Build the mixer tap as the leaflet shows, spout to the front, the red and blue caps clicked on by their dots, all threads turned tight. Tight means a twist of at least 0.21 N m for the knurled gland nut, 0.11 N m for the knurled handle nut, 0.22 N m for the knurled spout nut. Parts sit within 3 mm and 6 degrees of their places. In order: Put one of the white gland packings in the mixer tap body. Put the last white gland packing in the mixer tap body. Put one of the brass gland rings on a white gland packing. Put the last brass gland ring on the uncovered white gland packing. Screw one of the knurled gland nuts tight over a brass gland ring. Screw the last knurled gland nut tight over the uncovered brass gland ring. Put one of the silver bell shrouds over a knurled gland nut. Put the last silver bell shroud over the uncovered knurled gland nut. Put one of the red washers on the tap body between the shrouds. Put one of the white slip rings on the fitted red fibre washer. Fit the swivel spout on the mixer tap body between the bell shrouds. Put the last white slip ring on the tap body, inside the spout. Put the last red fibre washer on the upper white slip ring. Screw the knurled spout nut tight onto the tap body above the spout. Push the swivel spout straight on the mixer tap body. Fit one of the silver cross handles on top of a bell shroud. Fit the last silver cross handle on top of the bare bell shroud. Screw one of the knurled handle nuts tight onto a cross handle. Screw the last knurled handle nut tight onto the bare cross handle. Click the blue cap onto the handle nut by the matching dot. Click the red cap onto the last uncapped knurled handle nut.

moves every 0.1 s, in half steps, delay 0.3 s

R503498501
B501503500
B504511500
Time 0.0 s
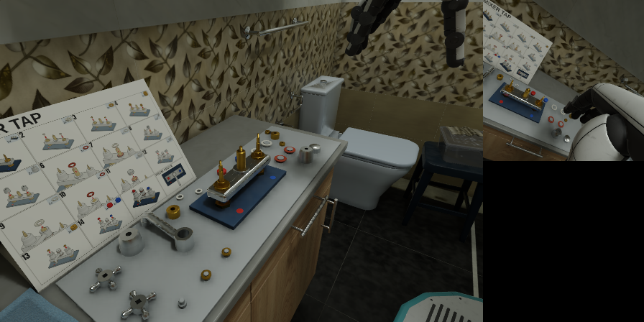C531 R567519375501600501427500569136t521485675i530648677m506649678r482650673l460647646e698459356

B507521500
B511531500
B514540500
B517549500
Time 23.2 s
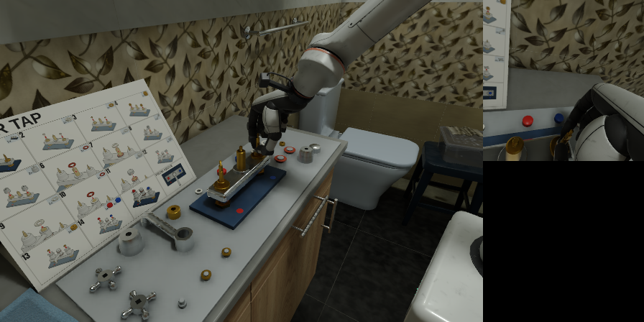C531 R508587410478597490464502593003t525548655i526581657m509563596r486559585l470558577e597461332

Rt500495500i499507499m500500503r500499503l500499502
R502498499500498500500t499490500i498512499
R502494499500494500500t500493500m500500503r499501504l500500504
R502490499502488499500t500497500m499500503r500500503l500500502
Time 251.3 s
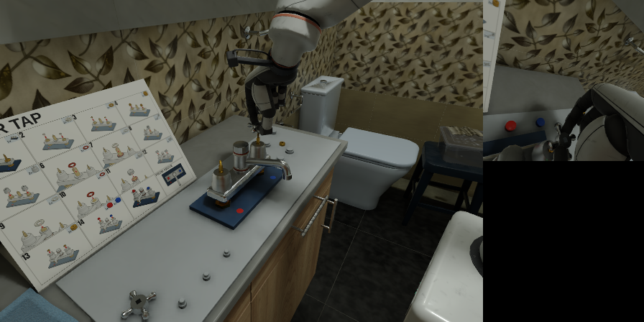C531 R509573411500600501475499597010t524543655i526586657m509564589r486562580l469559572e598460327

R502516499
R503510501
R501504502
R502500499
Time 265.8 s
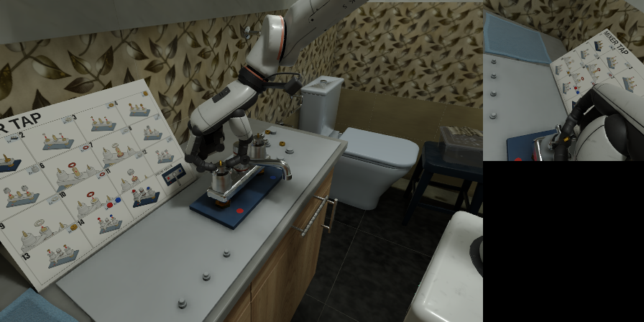C531 R486581377500600499403500475011t524543654i525586657m509564589r486561580l469560572e588464337

R503496501t500498500i500502500
R503486501t500494500i499507499m500499502r500500502l500499502
R504474500t500496500i499507499m500499508r500497504
R512462510t500499500m500499508r500498508l500499506
R519456524i500501500m500500509l502496506
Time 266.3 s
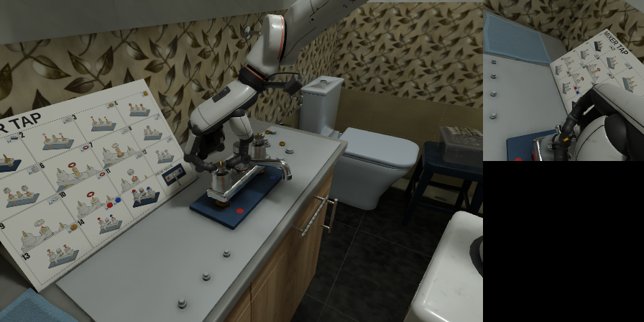C531 R486580377500600499403500475017t524539655i525590657m509564590r486559580l469559572e588464336

R533460546m500499508r500500504l501498507
R548472567m500499507r500500503l501499505
R557484585r500500503l500501504
R558498591499502498500r500500503l501500503
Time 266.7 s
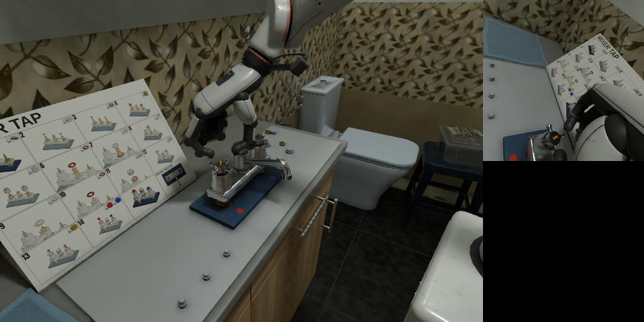C531 R490572383500600500403500475020t524538655i524595656m509563601r486557588l469555580e592463335

R558508596501512497500r500500503
R557514597501524497500r500500503
R557522597502528499500
R553526594502528499500
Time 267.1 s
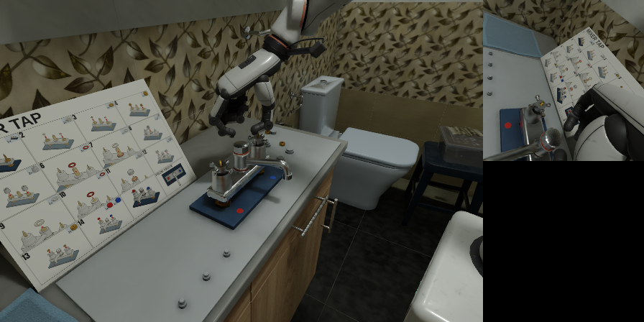C531 R500570400499600499403499476019t524538655i524595656m509562605r486557592l470556584e593464340

R550532593502530499500
R550538593502530499500
R549546590502530499500
R548550588504530500500
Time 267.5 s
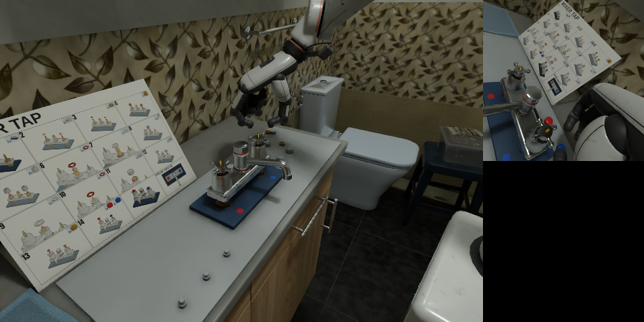C531 R513576424500600499400500500019t524538655i524595656m509562605r486557594l470556584e594466349

R546560584504530500500
R542566577503530501500
R535564563503530501500
R530560550504530498500
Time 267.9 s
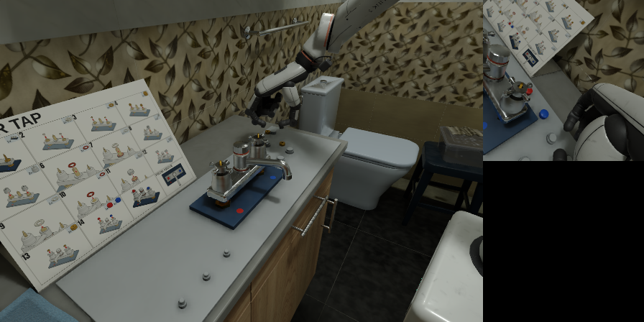C531 R523588443500600499402500522019t524538655i524595656m509562605r486557594l470556584e594471360

R525552535504530498500
R516542523504528500500
R512528514504524500500
R505514506504518500500
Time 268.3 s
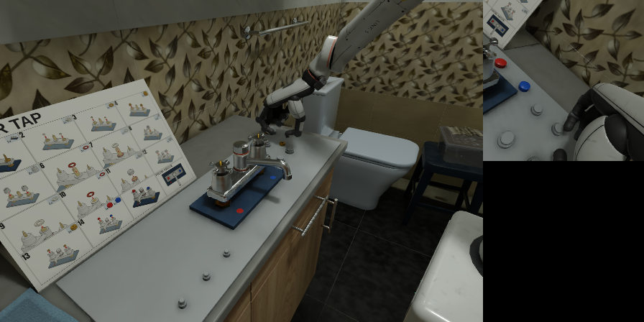C531 R529601455500600498410500543019t524538655i524595656m509562605r486557594l470556584e593476367

R502504499
R501500497502502499500
hold
hold
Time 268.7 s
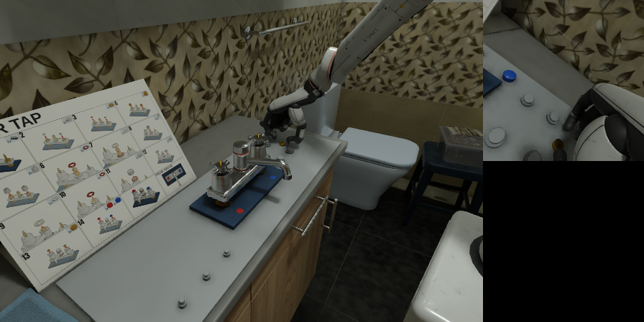C531 R531605457499600500416499554019t524538655i524595656m509562605r486557594l470556584e593477368

hold
hold
R499498498
R496498497
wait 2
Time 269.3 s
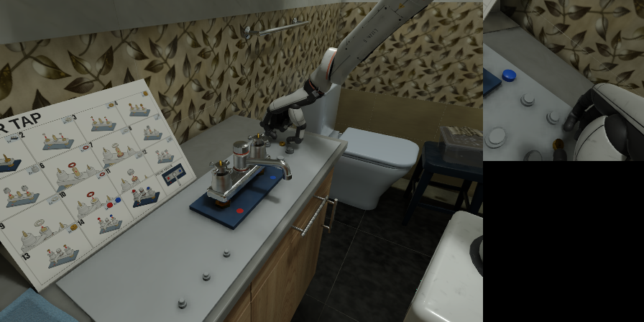C531 R531605457500600500416500555019t524538655i524595656m509562605r486557594l470556584e592477368

R502498499
hold
R504502498t500505500i500495500
R505506497
R507510496i500495500
R505510497t500502500i501495500
